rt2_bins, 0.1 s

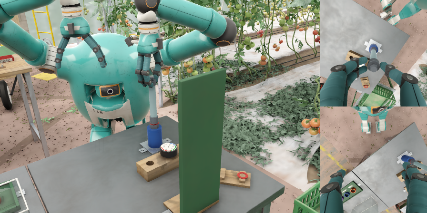R 372 -15 291, 0 0 -100, 0 100 0, 126, tips 0 -75 146, 12 74 147, -12 74 147. L 426 214 243, -1 0 -100, -86 50 0, 28, tips 0 23 146, 12 -22 147, -12 -22 147. Base. Camera 1272 258 542, -91 -2 -42, -1 100 -4

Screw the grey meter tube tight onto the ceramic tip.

0 128 128 128 128 128 128 0 128 128 128 128 128 128 128 128 128 128 128 128 129 129 172 183 128 128 128 128 128 128 128 128 128 128 128 128
